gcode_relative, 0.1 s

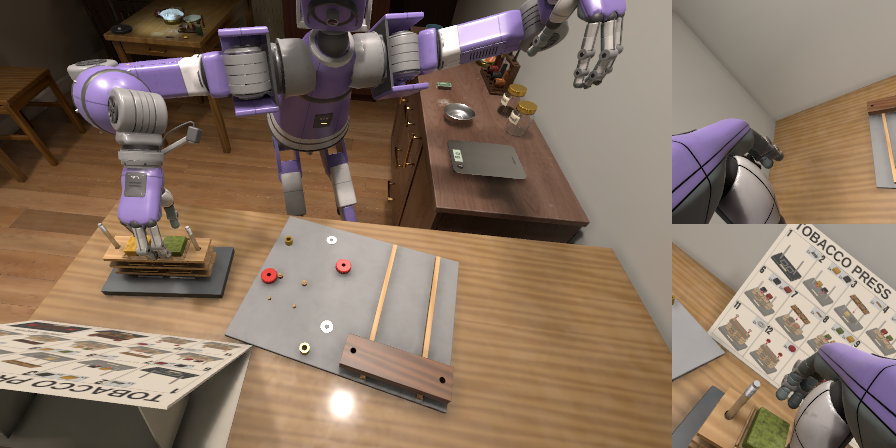R 398 -403 950, 0 0 -100, 95 -31 0, 54, tips 15 11 125, 24 81 125, 7 80 125, -10 42 59. L 419 300 1215, 0 0 -100, -100 0 0, 96, tips 15 12 123, 21 -106 124, 4 -106 125, -13 -107 122. Base. Camera 837 -228 1438, -61 22 -76, 29 96 4

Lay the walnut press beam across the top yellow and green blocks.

T1 G91 G1 X4.9 Y6.0 Z16.5 A0.2 B0.1 C-0.3 S72.4
T1 M100 (index) 0.0 0.9 0.0
T1 M100 (ring) 0.0 0.3 1.5
